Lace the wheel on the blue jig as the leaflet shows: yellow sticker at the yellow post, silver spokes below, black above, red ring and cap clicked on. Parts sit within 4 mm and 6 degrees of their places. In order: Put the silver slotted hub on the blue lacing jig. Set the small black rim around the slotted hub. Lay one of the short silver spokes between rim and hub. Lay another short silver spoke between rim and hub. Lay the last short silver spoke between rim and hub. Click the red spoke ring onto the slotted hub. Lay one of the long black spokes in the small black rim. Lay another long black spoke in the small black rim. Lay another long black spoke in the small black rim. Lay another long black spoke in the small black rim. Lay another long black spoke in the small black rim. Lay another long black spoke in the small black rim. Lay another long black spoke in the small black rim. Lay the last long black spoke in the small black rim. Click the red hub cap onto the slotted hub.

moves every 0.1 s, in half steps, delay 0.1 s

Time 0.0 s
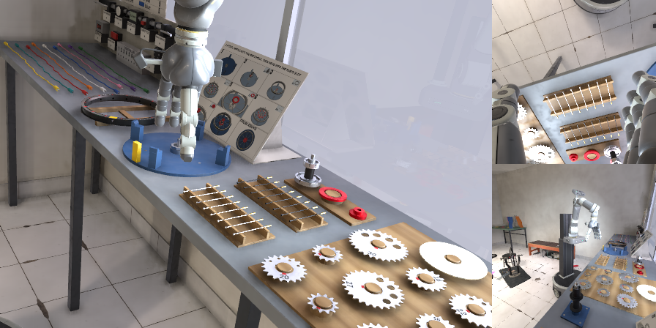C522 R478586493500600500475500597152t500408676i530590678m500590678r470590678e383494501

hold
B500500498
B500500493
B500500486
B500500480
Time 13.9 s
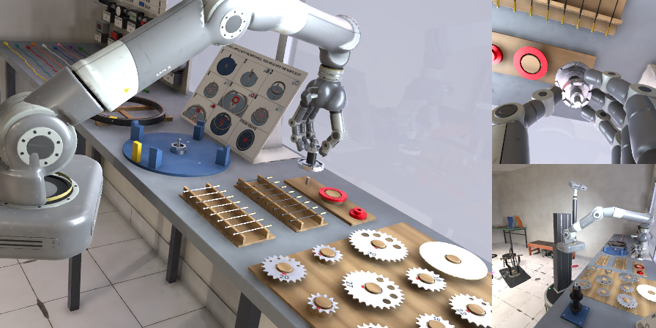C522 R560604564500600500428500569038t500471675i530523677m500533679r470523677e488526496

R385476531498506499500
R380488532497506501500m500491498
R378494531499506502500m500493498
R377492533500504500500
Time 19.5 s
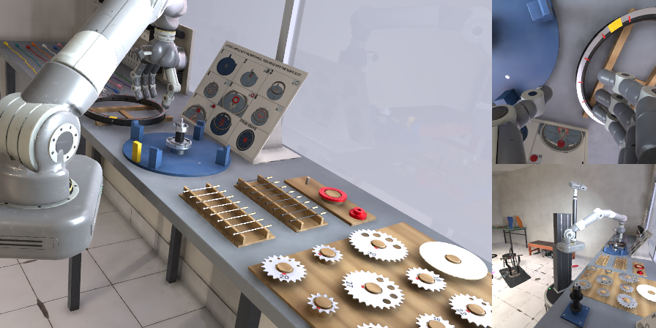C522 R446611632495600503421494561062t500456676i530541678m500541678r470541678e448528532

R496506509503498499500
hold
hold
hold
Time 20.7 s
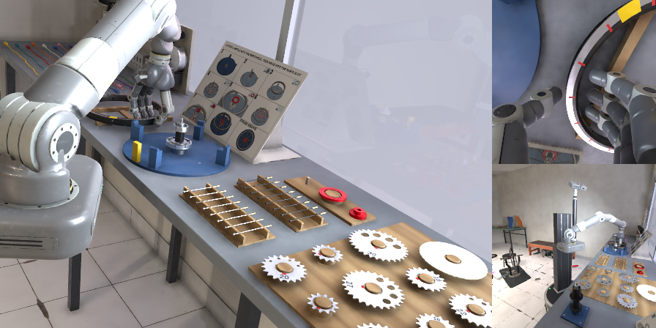C522 R444629635495600504420493560034t500471675i530529678m500529677r470529678e449535536

Rt500502500i500498500r500498500
Rt500496502i500500501m500500501r500500501
Rt500502501i500497501m500498501r500497501
Rt500503501i500496500m500496500r500496500
Rt500505500i500494500m500495500r500494500
Rt500505500i500494500m500495500r500494500
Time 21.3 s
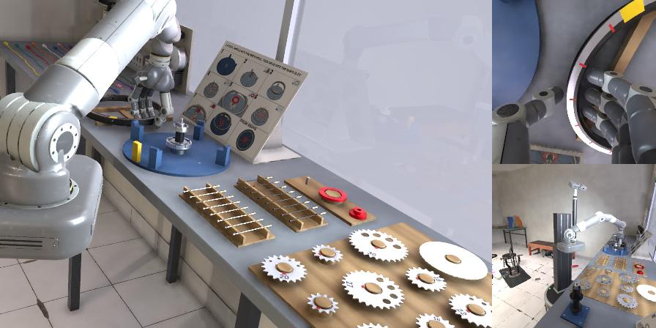C522 R444629635495600505420493560029t500474676i530525678m500526678r470525678e449535536

Rt500505500i500495500m500495500r500495500
Rt500499500i500494500m500495500r500499500
Rt500499500i500500499m500495500
Ri500500499m500495500
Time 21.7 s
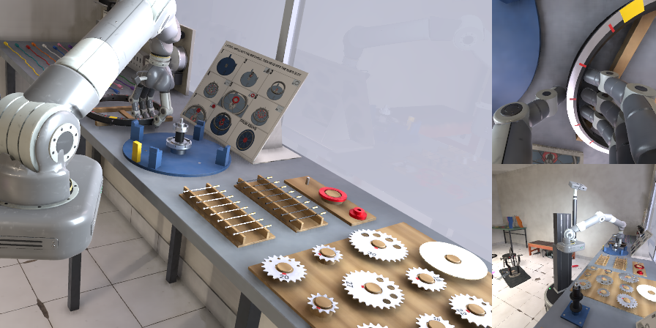C522 R444629635495600505420493560020t500476676i530521679m500520678r470521679e449535536

Rm500495500
Rt500502500i500499500m500500499r500498500
Rt500510497i500495499m500497498r500494498
R503494499504500506500t500517493i500491497m500493497r500491497
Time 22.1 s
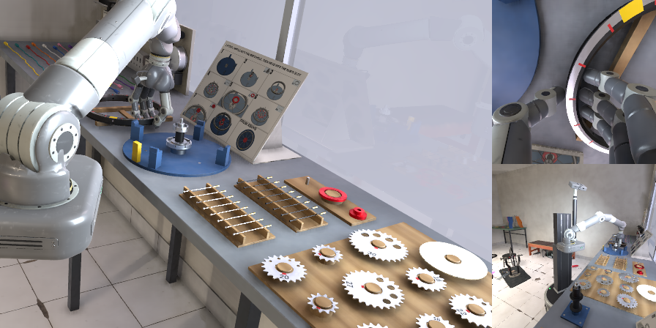C522 R444629635495600505420493560018t500475676i530521678m500517678r470521679e449535536

R503486499508500512500t500522491i500488496m500490496r500488496
R503470499508500512500t500520492
R501458498507500509500i500488496m500489496
R498444499506500507500i500487495r500487495
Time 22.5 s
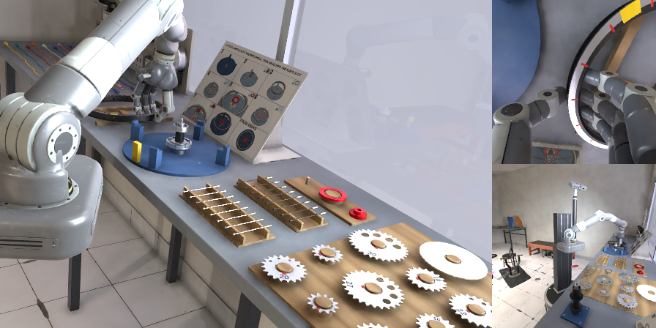C522 R444625635488599509421485559014t500479675i530521678m500517678r470521679e453533533

R501436498t500518493
R501444498503500503500
R500462500
R500480500
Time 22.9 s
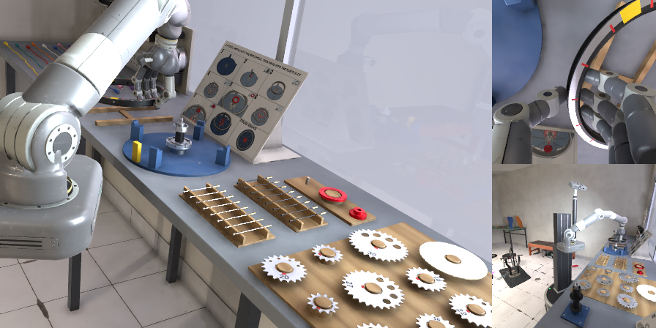C522 R444613635486598512421482559014t500479675i530521678m500516678r470521679e453528530

R500492500
hold
R500498500501500503500
R501496498
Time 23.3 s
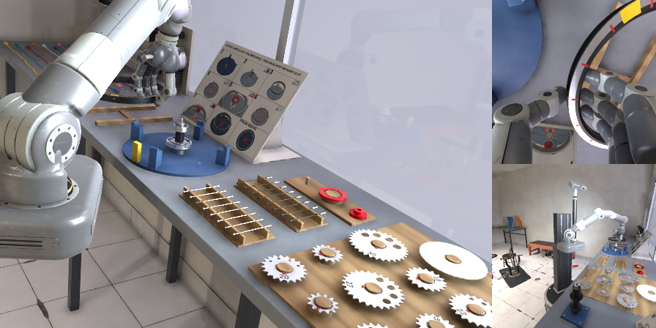C522 R444611635485598511421481559014t500479675i530521678m500516678r470521679e453528530

R508486486501502503500
R515472469503506503500
R526460450503510503500
R533456432503514503500
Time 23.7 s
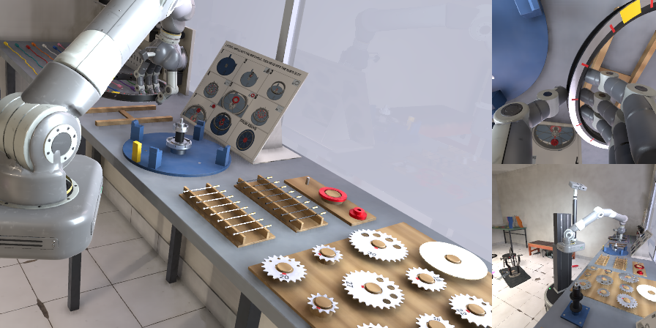C522 R447608631484598513423480561014t500479675i530521678m500516678r470521679e454524526

R539464419503518503500
R542474411501522503500
R540484411498524504500
R538490410499524502500
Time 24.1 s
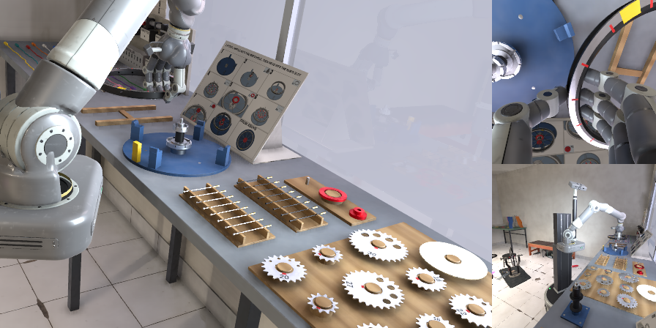C522 R455601613486598517434478571014t500479675i530521678m500516678r470521679e457509509

R538492410499522502500
R538492410499522502500
R539496412499522502500
R539498414499522502500
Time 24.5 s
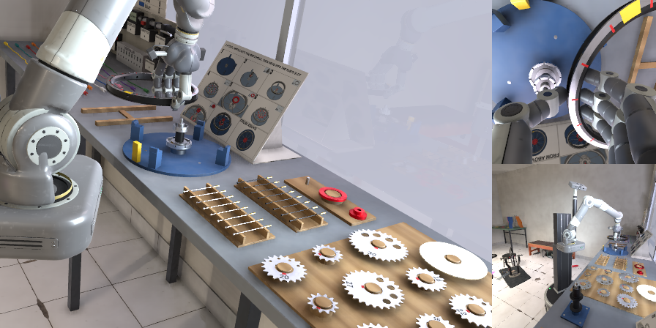C522 R464600593488597519447478582014t500479675i530521678m500516678r470521679e453498491

R539498414499522502500
R538498416500520500500
R538498416500520500500
R536500420499520502500
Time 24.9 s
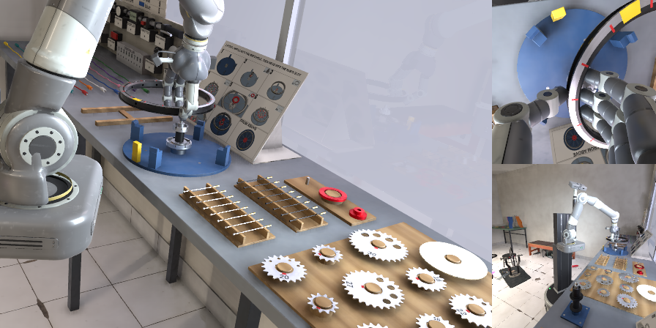C522 R472600574491597521462478590014t500479675i530521678m500516678r470521679e446492478

R533514427499520502500t500517493i500486494r500486494
R526528439499518502500
R514542462500512500500
R504552484500506500500
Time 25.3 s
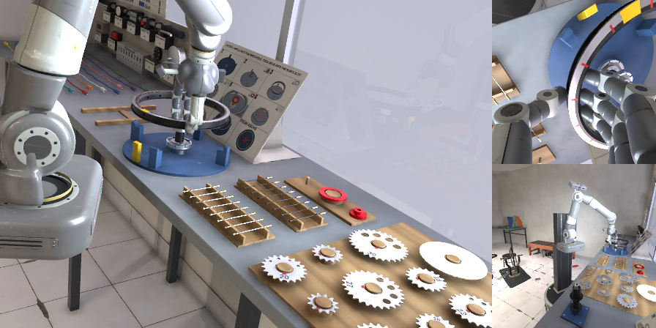C522 R479604559494597521475478594014t500478675i530520678m500516678r470520678e439489471

R499550497
R498540499500502500500
R498520499
hold
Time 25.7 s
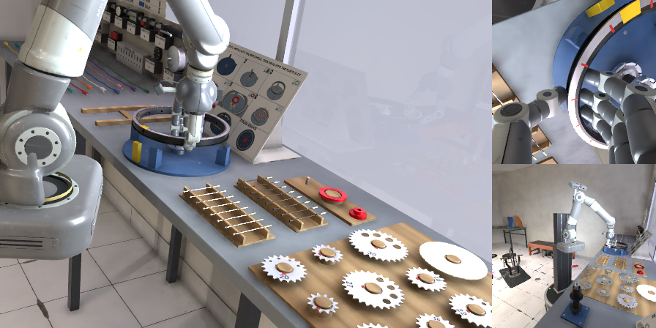C522 R479614558494598521477479595014t500478675i530520678m500516678r470520678e443490473

hold
R500506500
R498512499503500499500
R498516499
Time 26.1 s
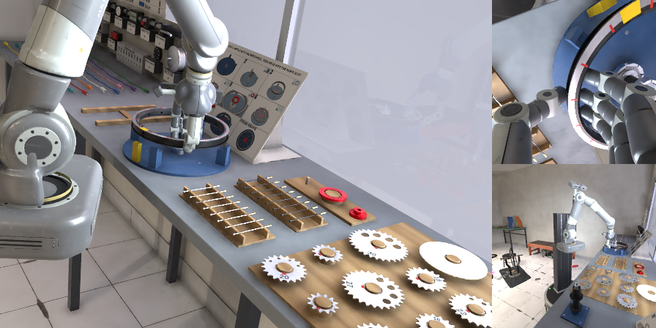C522 R478615559494598521477479595014t500478675i530520678m500516678r470520678e444490473

R498516499
R502516501
R502514501
R500508500
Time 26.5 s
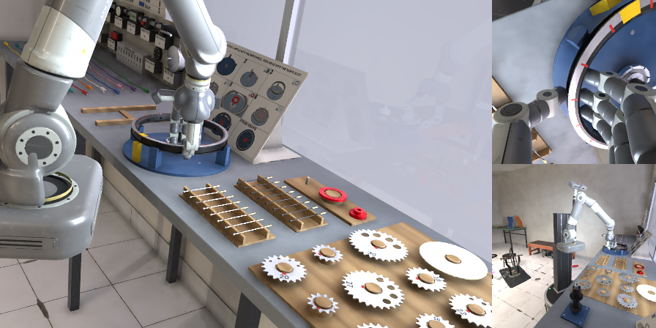C522 R478619559495598521477478595014t500478675i530520678m500516678r470520678e446491474

hold
hold
R500500500501500498500t500509498i500493498m500495499r500493498
Rt500499500i500499500m500499500r500499500
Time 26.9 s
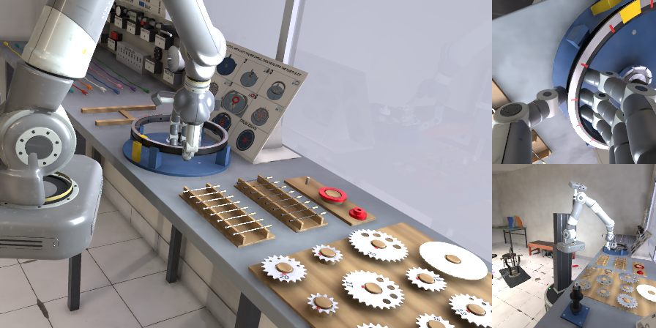C522 R478620559495598521477478595014t500478675i530520678m500516678r470520678e446491475

R500500500500500500500t500498500i500501500m500501500r500501500
Rt500497500i500503500m500503500r500503500
Rt500497499i500504499m500504499r500504499
Rt500492500i500508500m500512500r500508500
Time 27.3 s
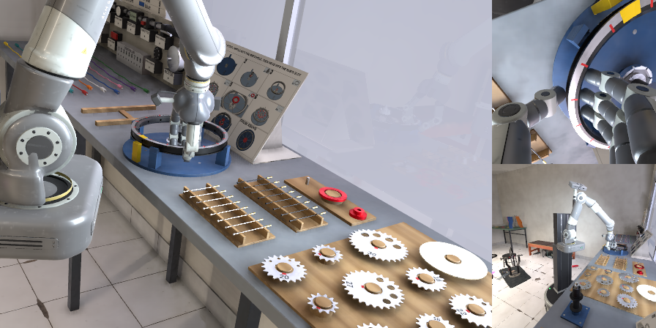C522 R478620559495598521477479595020t500475675i530523678m500518678r470523679e446491475

Rt500491500i500508500m500512500r500508500
Rt500493501
Rm500505500
hold
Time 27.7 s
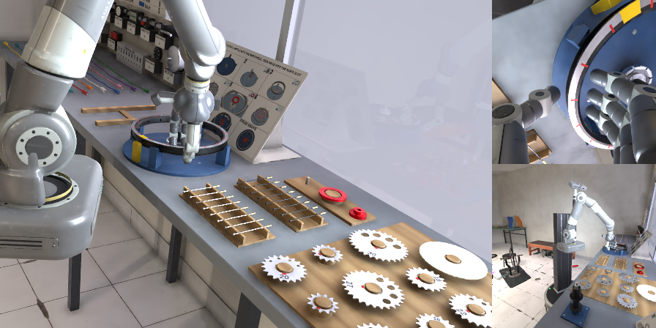C522 R478620559495598521477479595039t500467675i530531678m500530678r470531678e446491475

R499492497
R499478497
R500456500496492498500
R500436504490480498500
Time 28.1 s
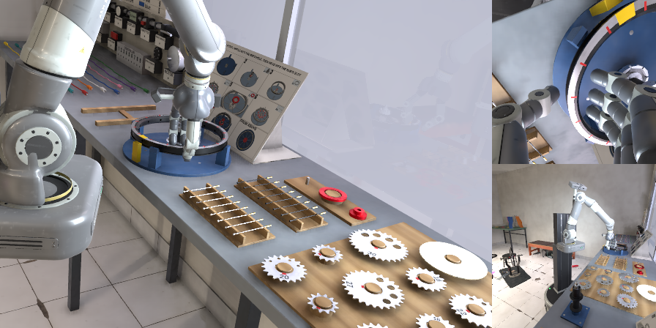C522 R478617558495598521476479595042t500467676i530531678m500532678r470531678e445491474

R495434522483468495500
R487448551476456490500
R486466564477456488500
R488482554484468491500
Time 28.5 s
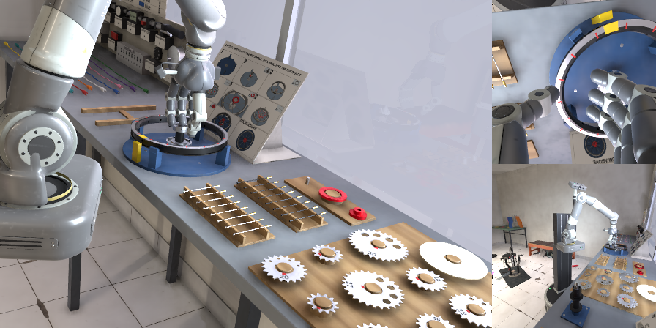C522 R477604565497600506451493587042t500467676i530531678m500532678r470531678e445491477

R491492531492482494500
hold
hold
hold
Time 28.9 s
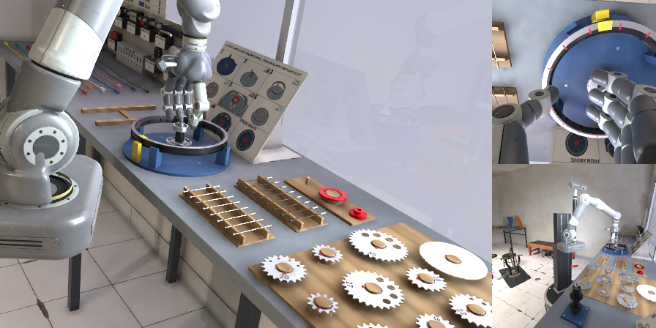C522 R475602571501600500441500581042t500467676i530531678m500532678r470531678e449494484

hold
Rt500497501i500505501m500503501r500505501
Rt500483505i500520503m500517504r500520503
Rt500461506i500561498m500538505r500557499
Rt500449501i500576485m500544501r500572488
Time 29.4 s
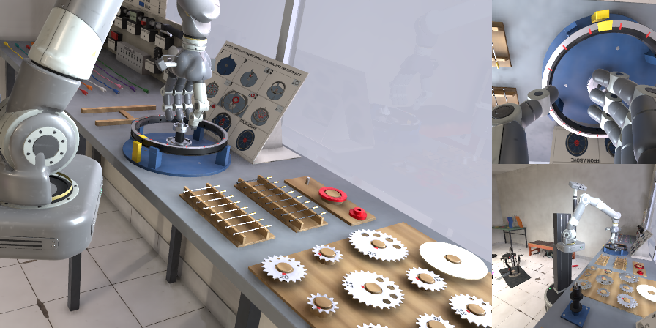C522 R475602571501600501441500581051t500463677i530538680m500537680r470538680e449494483

Rt500458496i500562480m500540496r500563480
Rt500476495m500525495r500540479
Rt500486495i500514490
Ri500510492r500510492
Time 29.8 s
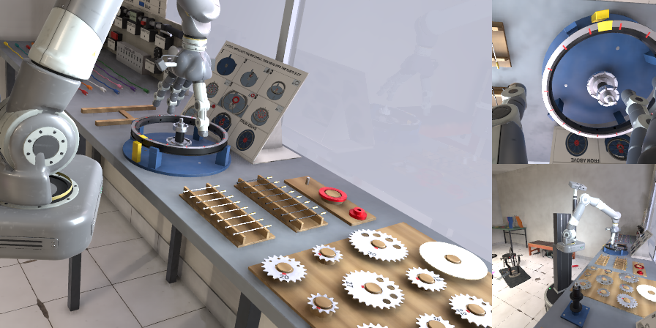C522 R475602571500600501441500581149t500414679i530615665m500586680r470615665e449494483

Rt500496498
R506500492t500508499m500492499
R515500476t500512500m500488500
R525500456501500503500t500510499m500490499
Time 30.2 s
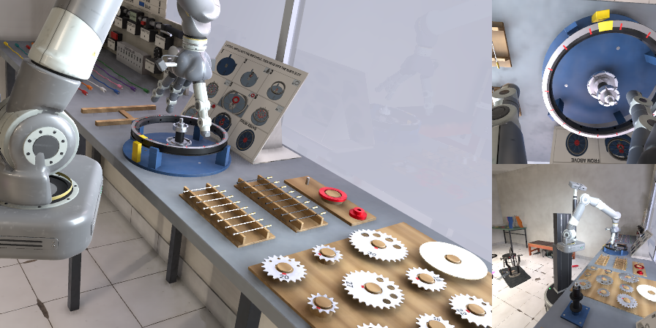C522 R476602570501600500441500581152t500410677i530624657m500588679r470624657e448494483

R532500444t500508499m500490499
R535500437502500501500t500507499m500489499
R535500437502500501500t500507500m500488500
R538500436501500503500t500507499m500487500
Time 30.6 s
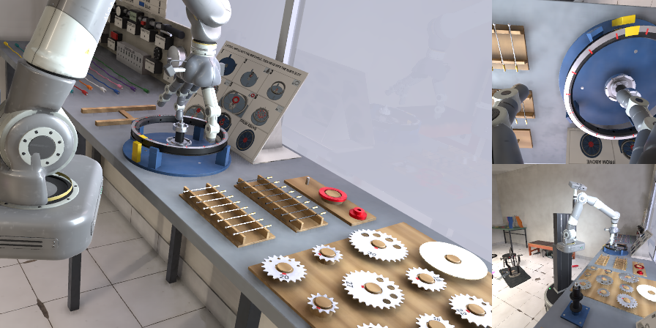C522 R482603559499600502441498581127t500422676i530624657m500572678r470625657e445491476

R538502436501500503500t500507499m500487500
R537502438t500507499m500488500
R535500439502500501500t500508500m500487500
R537500438t500509500m500488500
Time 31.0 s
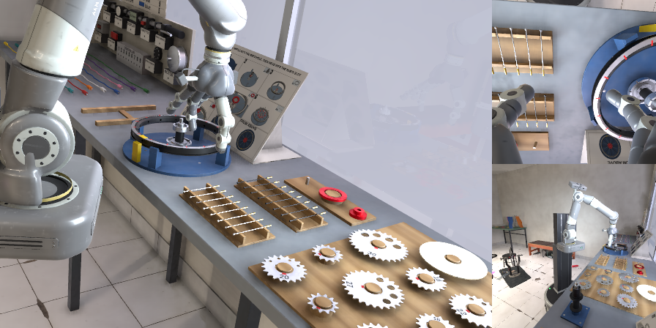C522 R490603545498600503441496581103t500430676i530624657m500557678r470625657e441489470

R538502436t500510500m500488500
R537504438501500503500t500510500m500488500
R537506438t500510500m500488500
R535508437t500510500m500488500
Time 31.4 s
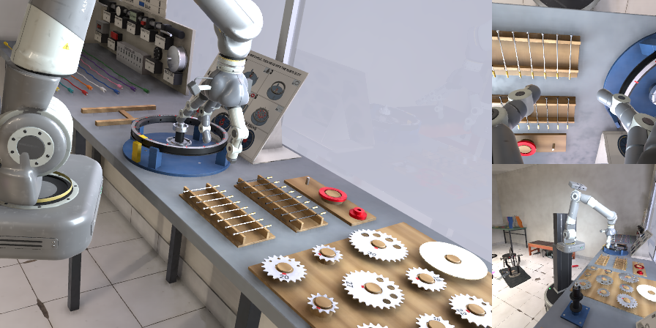C522 R498603531497600505441494580079t500440676i530624657m500542678r470625657e439488466

R535510439502500501500t500510500m500488500
R535512439t500512500m500488500
R537516438501502503500t500512500m500488500
R537516439t500512500m500488500
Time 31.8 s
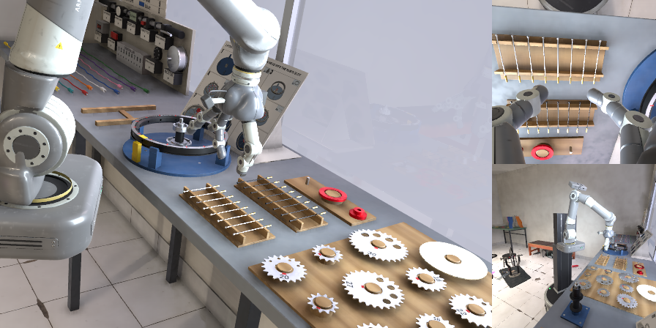C522 R506605517496600507441492580053t500452676i530624657m500528678r470625657e439488463

R537518439500500500500t500512500m500489500
R535518439502500501500t500512500m500495500
R534518441t500512500m500496500
R536518441t500512500
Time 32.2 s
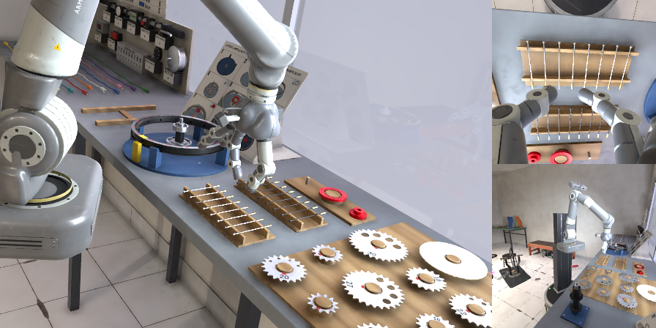C522 R514609504494600508441490580027t500465676i530624657m500515678r470625657e443488461

R533520442502500501500t500512500
R531526448t500512500
R525534456t500504498i500499501m500492497r500498502
R517538470500500500500t500502500i500501500m500501500r500500499
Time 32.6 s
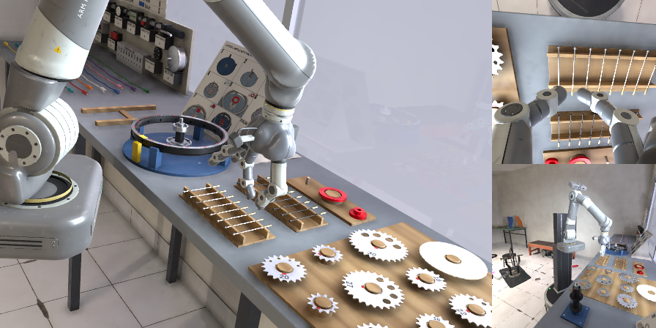C522 R522614491493599509441488580011t500479676i530624657m500514678r470625657e449490459

R508538486502500501500t500503499i500500501m500496498r500499501
R502530496t500509497i500494505m500489495r500495504
Rt500499500i500499500m500501500r500501499
Rt500503499i500499501m500497499r500498502
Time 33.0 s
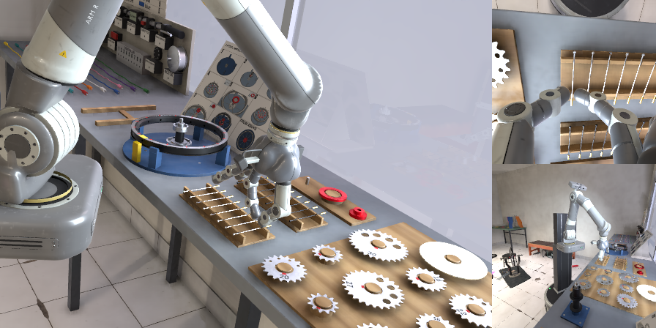C522 R524622487492599510441487580001t500484675i530623659m500508675r470623658e455492457

Rt500499502i500504497m500508503r500503497
Rr500502498
hold
hold
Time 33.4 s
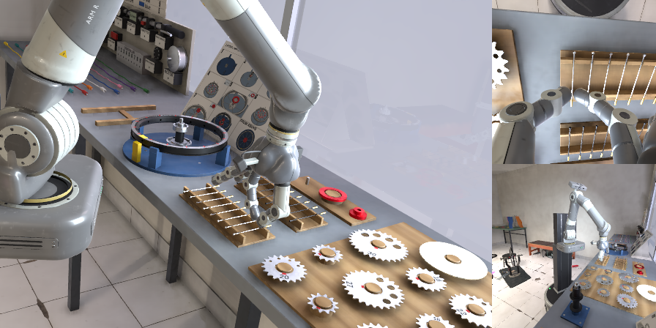C522 R524622487493599510441487580004t500484675i530625657m500511677r470623658e455492457

R500510500
R497526501
R497534501
R500528500
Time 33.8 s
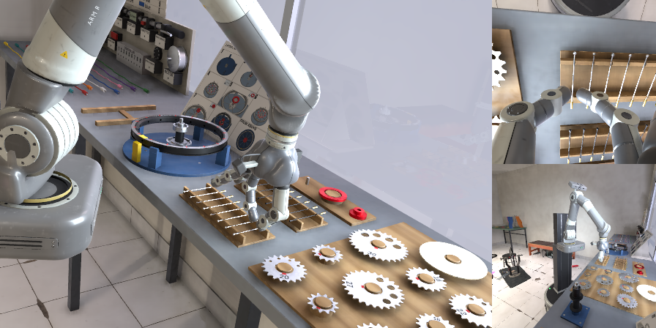C522 R524625487493599510441487580007t500484676i530625657m500514678r470625657e457493457

R500518500
hold
hold
hold
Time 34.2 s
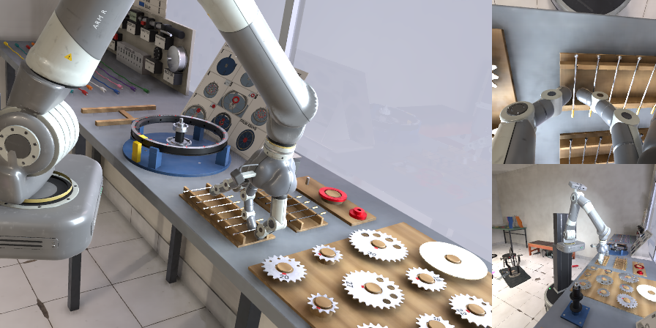C522 R524629487493599510441488580006t500484676i530625657m500514678r470625657e459494458

Rt500505500m500496500
hold
Rt500505500m500496500
Rt500505500m500496500
Rt500502499m500497499r500499501
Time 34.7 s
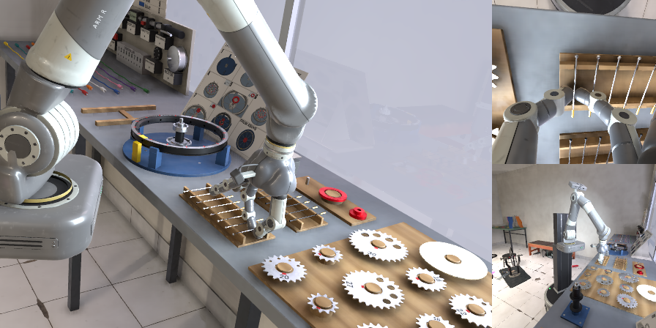C522 R524629487493599510441488580000t500488676i530625657m500511678r470625657e459494458

Rt500503498i500496504m500494497r500495505
R500492500i500493506r500493506
R500478500t500505498i500492506m500493497r500493506
R498454504499498502500i500494505r500493506
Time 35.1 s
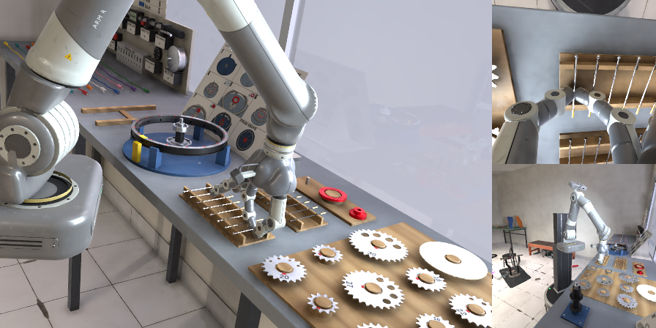C522 R524629487493599510441488580000t500488676i530621660m500510678r470621660e459494458

R496430509497492503500i500493505m500494498r500492506
R485426535496484505500i500493505r500494504
R470442576498480506500i500496503r500498501
R460462605497480507500i500496502m500493498r500498501
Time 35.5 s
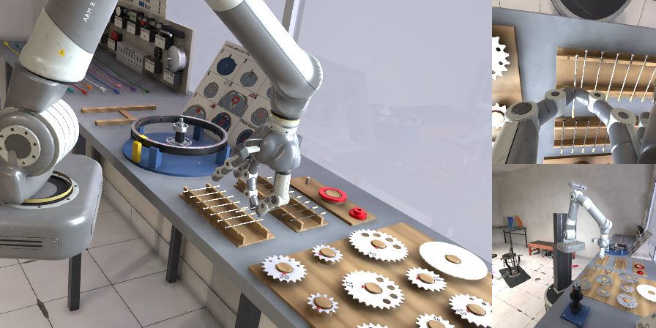C522 R522615491491599508437488576000t500489676i530612667m500510678r470612668e451491459

R454472613497480507500r500496502
R454476613498480506500
R454478613498480506500i500497502r500495503
R454478613498480506500
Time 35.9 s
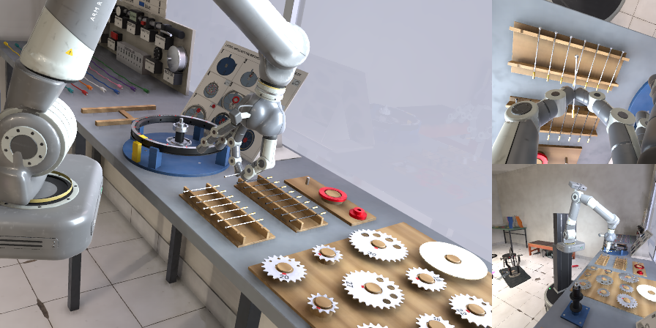C522 R513608515486599504426487566000t500489676i530608669m500510678r470608669e451491464

R455480611496480505500
R455484607496482505500
R456488605498482506500
R456494603498482504500
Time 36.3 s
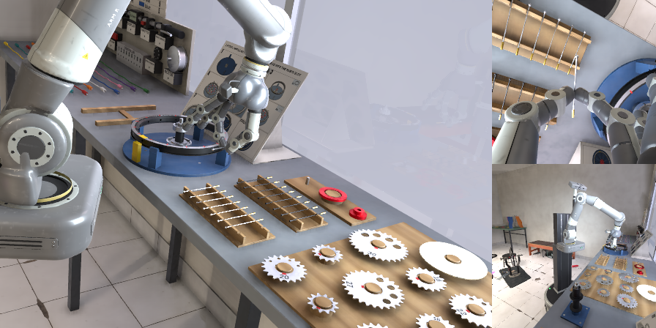C522 R502604539482598498417486555000t500489676i530606671m500510678r470605671e456494472

R458498599498482504500
R458500599498484504500
R459502598497484503500
R459502598497484503500
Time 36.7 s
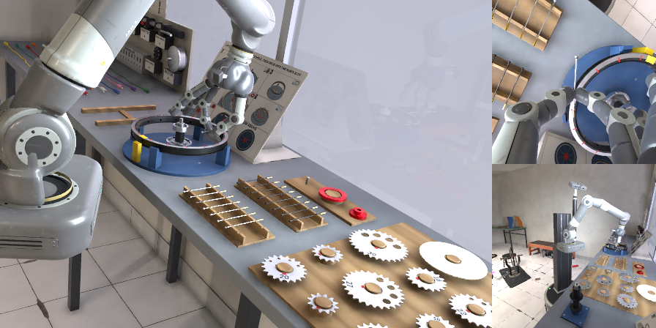C522 R493603562480598493411484543000t500489676i530606671m500510678r470605671e464501485

R459502598497484503500
R459502598497484501500
R457502597497482501500
R457504597497482503500
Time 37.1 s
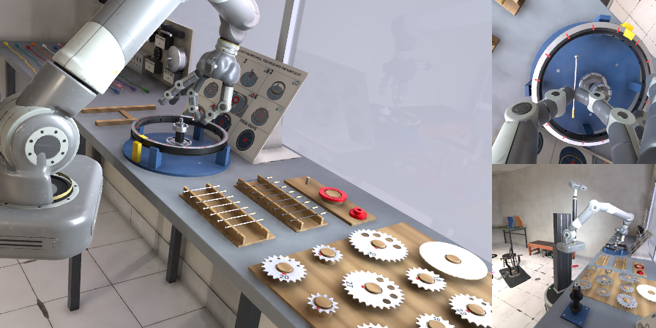C522 R484603583479597487407484533000t500489676i530606671m500510678r470605671e468511502

R459506596497484503500
R471516579490488502500
R484530548481492503500
R495542526476496505500
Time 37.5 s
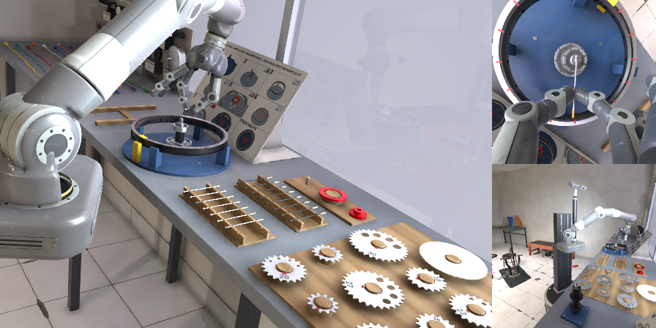C522 R475605603479595479404483522000t500489676i530606671m500510678r470605671e466527522

R497542516479498504500
R498538510488500502500
R500526504
R504512500498500499500
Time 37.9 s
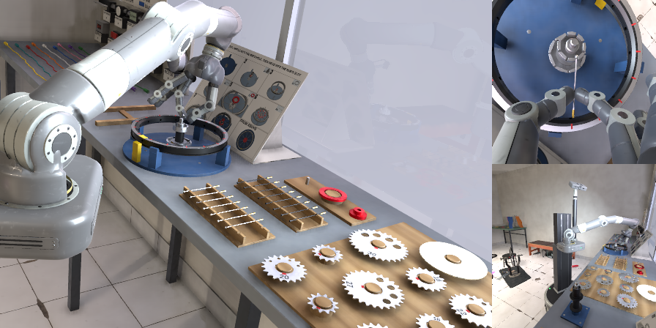C522 R474613608476591465404483522000t500489676i530606671m500510678r470605671e461546537

hold
hold
Rt500504499m500492497
hold
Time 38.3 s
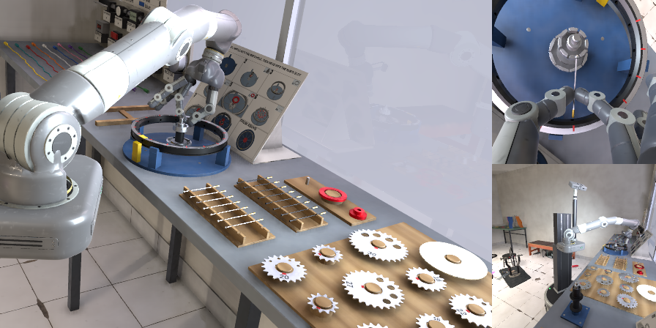C522 R474615608477591465404484523000t500489676i530606671m500510678r470605671e461548538

hold
R501500503503500499500
R502502505505502498500
R504504506507502499500
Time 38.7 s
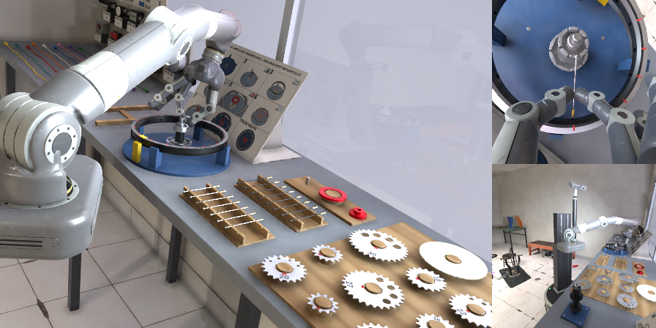C522 R475615608477591466404484522000t500488676i530606671m500509678r470605671e461548538

R504504506512500498500
R502506505518500499500
R501506503523500501500
R503508497530502502500
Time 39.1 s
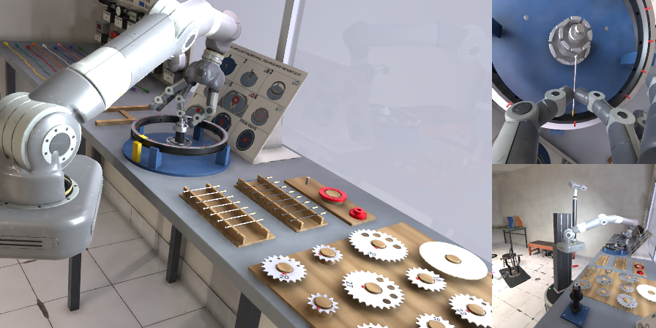C522 R475617609478594475404483521000t500489676i530606671m500509678r470605671e464542533

R501508494535502504500
R499508491538502507500
R501508492538502507500
R502510494536500507500
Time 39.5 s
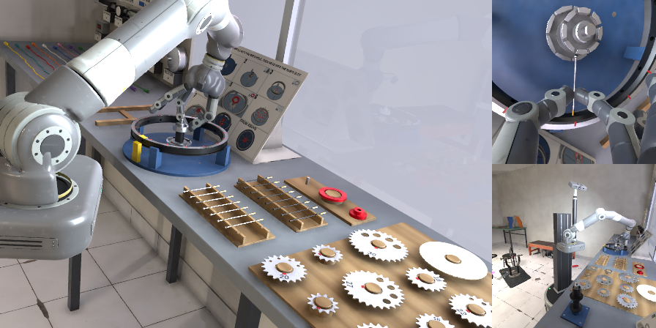C522 R475619609474597500405475517000t500489676i530606671m500509678r470605671e473528518

R501508494536500507500
R500508496533500505500
R502508494528498505500
R501506498523498503500
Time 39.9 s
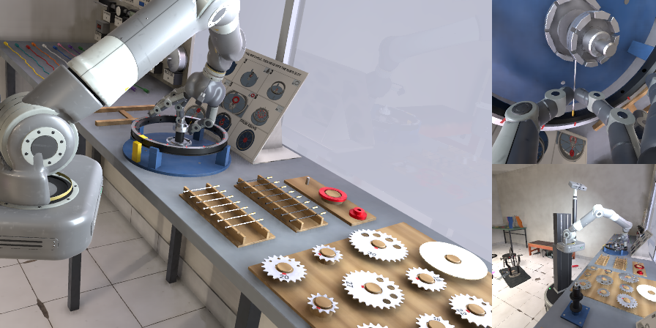C522 R475621609471593523406468510000t500489676i530606671m500509678r470605671e479521503

R503506499517500501500
R501502498509500499500
hold
R500502500
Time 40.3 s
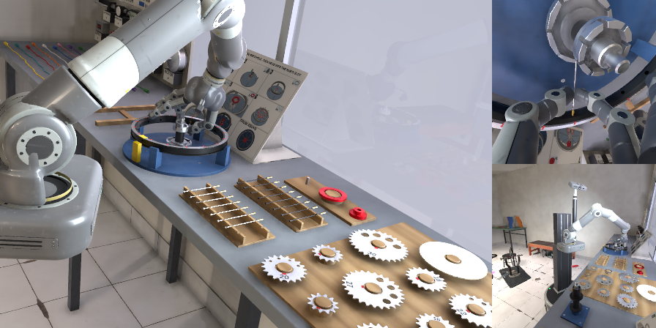C522 R475622608470590532406467506000t500489676i530606671m500510678r470605671e483520497

hold
Rt500503499m500494497
Rt500501500m500498499
Rt500499500m500501500
Rt500498500m500502500
